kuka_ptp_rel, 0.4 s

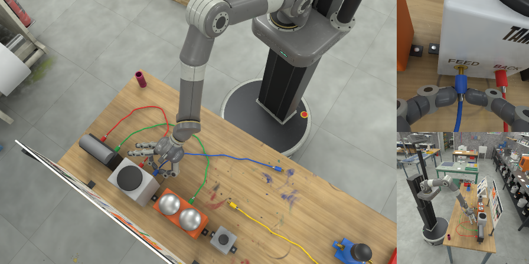R joints 6 61 13 98 35 -28 47, 780 32 51, 67 -4 -74, 19 -96 22, 10, tips 0 -20 158, 30 123 159, 0 13 160, -30 126 155. Torso joints 943. Base. Camera 824 460 1297, -21 -32 -92, -75 66 -7

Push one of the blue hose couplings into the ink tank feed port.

PTP_REL {A1 -0.72, A2 0.42, A3 -0.55, A4 -1.39, A5 0.62, A6 1.04, A7 -0.71}
GRIP(0.0)
